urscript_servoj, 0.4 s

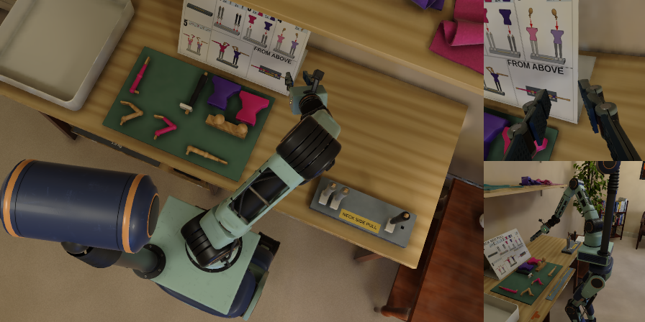R joints 34 35 19 123 109 28 26, 591 -19 184, 65 39 -65, 49 -87 -3, 40. Torso joints 379. Base. Camera -50 -114 1481, 25 11 -96, 40 -91 0
servoj([0.6019, 0.6160, 0.3245, 2.1427, 1.8975, 0.4920, 0.4587])
rq_move(180)
set_torso([0.379])
set_base([0.000, 0.000, 0.0000])

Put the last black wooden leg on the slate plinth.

servoj([0.4669, 0.6478, 0.5857, 2.0238, 1.9751, -0.0191, 0.8101])
